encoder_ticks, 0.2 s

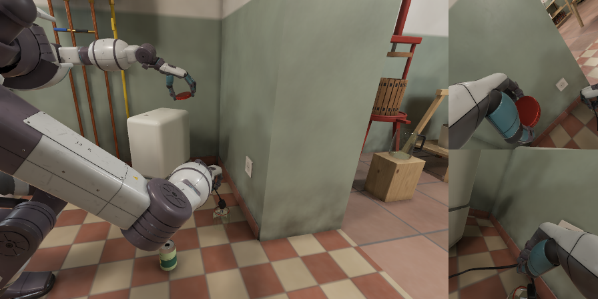R joints 95 4 -89 75 4 -31 64, 764 352 209, 16 33 -93, 71 62 34, 0, tips 22 44 155, 30 61 154, 6 60 154. L joints 148 110 -98 125 72 -43 9, 646 574 626, 27 12 -96, -95 19 -25, 67, tips 22 -13 153, 31 -104 155, 5 -98 154. Torso joints 8. Camera 558 -639 799, 23 90 -36, 97 -24 3
3131,2098,1033,2901,2095,1693,2780,0,22,44,155,30,61,154,6,60,154,3731,3298,934,3473,2868,1554,2148,67,22,-13,153,31,-104,155,5,-98,154,8

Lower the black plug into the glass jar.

3118,2092,1037,2876,2083,1712,2779,0,26,87,136,28,37,142,7,49,147,3731,3298,934,3473,2868,1554,2148,53,24,-40,149,29,-84,152,7,-90,152,8
